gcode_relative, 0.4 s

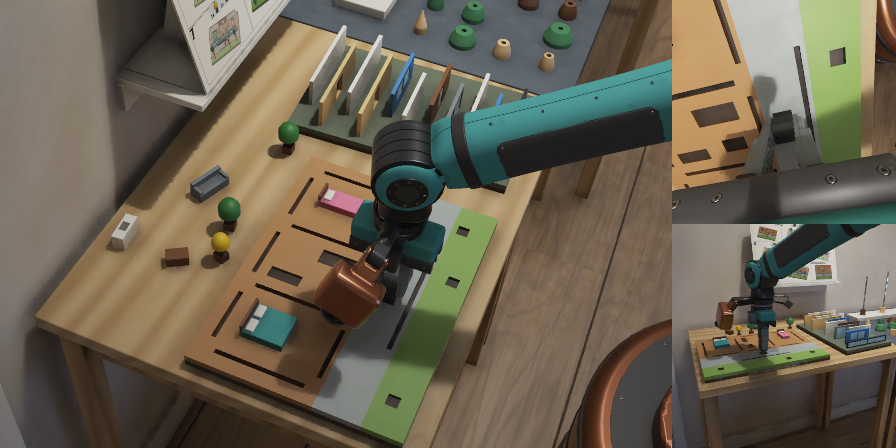R 651 16 812, 0 0 -100, -95 31 0, 23. Camera 702 811 1830, 2 -66 -75, -99 -9 5

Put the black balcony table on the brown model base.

G91 G1 X0.0 Y-1.3 Z-4.4 A0.0 B0.0 C0.0 S0.0
